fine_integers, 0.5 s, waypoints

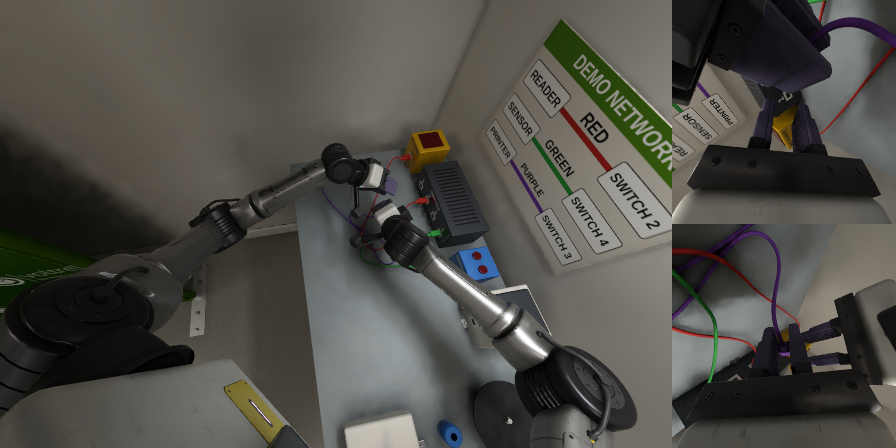R 536 148 107, 52 60 -61, 0 71 71, 15. L 590 174 131, 52 -60 -61, -1 71 -71, 25. Base. Head 40 65. Camera 207 39 708, 32 27 -91, 64 -77 0
53637,14838,10746,2834,24228,9999,1506,58993,17392,13088,-2905,24300,-10000,2480,0,0,0,6977,11333

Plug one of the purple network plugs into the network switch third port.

55766,12682,10929,4878,24468,5430,0,57318,26430,13617,-6326,23890,-6161,2480,-5,-1,1,6966,11331
